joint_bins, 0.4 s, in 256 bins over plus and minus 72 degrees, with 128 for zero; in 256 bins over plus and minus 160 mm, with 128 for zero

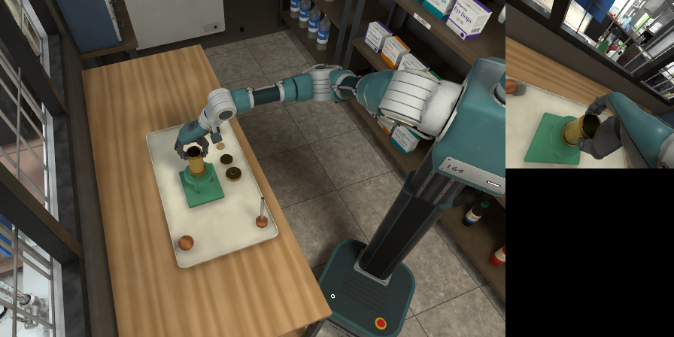R joints -45 41 59 92 46 -57 19, 206 -697 972, 0 0 -100, 58 -82 0, 42, tips 16 19 124, 23 75 125, 6 75 126, -10 42 56, -22 42 51. Torso joints 846. Base. Camera 713 -160 1861, -50 -31 -81, -52 85 -1

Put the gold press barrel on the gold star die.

154 129 115 130 81 84 199 72 127 127 129 128 128 128 128 127 128 128 128 128 128 128 128 128 128 128 128
